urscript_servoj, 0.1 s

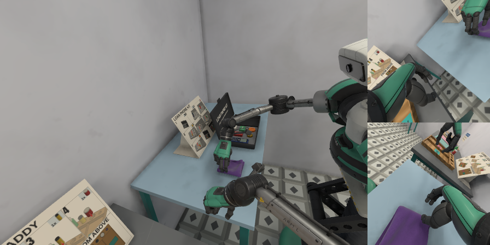R joints 81 30 -80 83 97 -60 -40, 522 6 64, 0 0 -100, 7 100 0, 34, tips 15 22 124, 23 71 125, 6 71 125, -10 40 66, -21 39 59. L joints 73 88 -68 124 72 -55 27, 469 301 133, -1 1 -100, -97 26 1, 34, tips 15 -22 124, 24 -72 126, 6 -71 125, -10 -40 66, -21 -39 59. Torso joints 230. Base. Camera 346 658 669, 45 -77 -44, -89 -44 -15
servoj([1.4051, 0.5185, -1.3941, 1.4546, 1.7016, -1.0403, -0.6995]) # right
rq_move(165) # right
set_thumb([0.015, 0.022, 0.124]) # right
set_index([0.023, 0.071, 0.125]) # right
set_middle([0.006, 0.071, 0.125]) # right
set_ring([-0.010, 0.040, 0.066]) # right
set_little([-0.021, 0.039, 0.059]) # right
servoj([1.2804, 1.5272, -1.1879, 2.1668, 1.2520, -0.9569, 0.4626]) # left
rq_move(163) # left
set_thumb([0.015, -0.022, 0.124]) # left
set_index([0.024, -0.072, 0.126]) # left
set_middle([0.006, -0.071, 0.125]) # left
set_ring([-0.010, -0.040, 0.066]) # left
set_little([-0.021, -0.039, 0.059]) # left
set_torso([0.230])
set_base([0.000, 0.000, 0.0000])

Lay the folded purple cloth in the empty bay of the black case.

servoj([1.4036, 0.5146, -1.3982, 1.4482, 1.7008, -1.0471, -0.7088]) # right
rq_move(167) # right
set_thumb([0.015, 0.024, 0.124]) # right
set_ring([-0.010, 0.040, 0.065]) # right
set_little([-0.022, 0.039, 0.059]) # right
rq_move(162) # left
set_middle([0.006, -0.072, 0.125]) # left
set_ring([-0.010, -0.040, 0.065]) # left
set_base([0.000, 0.000, -0.0004])
